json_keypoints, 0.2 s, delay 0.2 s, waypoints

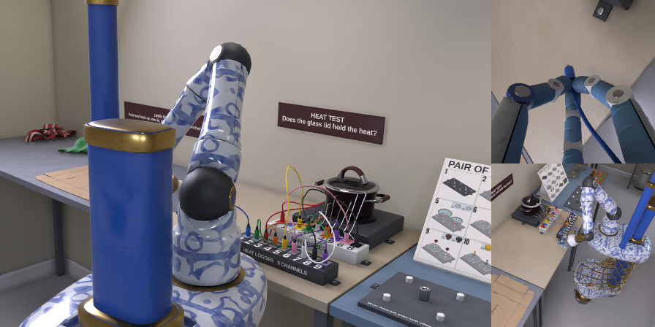R 378 240 79, 68 -16 -72, -68 23 -69, 2, tips 0 -10 146, 7 4 147, -7 4 147. Base. Camera -775 -555 590, 84 48 -24, 50 -87 4
{"arm": {"points": [297.2, 259.6, 165.3, 385.7, 237.5, 86.6, 370.9, 242.6, 71.5], "thumb": [0.0, -10.3, 146.4], "index": [7.1, 4.0, 146.9], "middle": [-7.2, 3.9, 146.7]}, "base": [0.0, 0.0, 0.000]}

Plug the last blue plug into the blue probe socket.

{"arm": {"points": [359.5, 208.9, 271.1, 428.8, 191.8, 174.1, 414.1, 201.5, 164.0], "thumb": [0.0, -5.1, 144.2], "index": [5.2, -1.1, 144.8], "middle": [-4.3, 0.6, 144.9]}, "base": [0.0, 0.1, 0.000]}
